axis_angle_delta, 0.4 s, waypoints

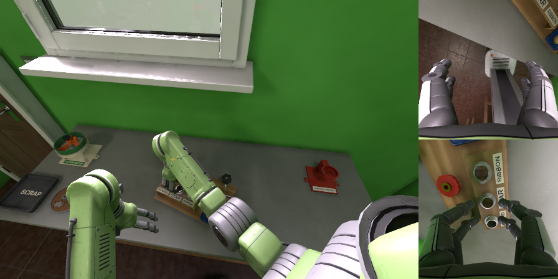R 523 30 119, 0 0 -100, -69 73 0, 42, tips 18 -32 147, 18 26 147, -18 26 147, -18 -26 147. L 343 183 202, 0 0 -100, 0 -100 0, 126, tips 18 74 147, 18 -74 147, -18 -74 147, -18 74 147. Base. Camera 110 -16 814, 67 -15 -73, -22 -98 0

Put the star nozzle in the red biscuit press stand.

right position: 0.0 0.0 -0.1; rotation: 0.70 -0.66 0.27 0.1; gripper: 2.2; thumb: 0.0 0.9 0.0; index: 0.0 -0.3 0.0; middle: 0.0 -0.3 0.0; ring: 0.0 0.3 0.0
left position: 0.0 0.0 0.0; rotation: 0.62 0.78 -0.01 0.1
base: 0.0 0.0 0.0
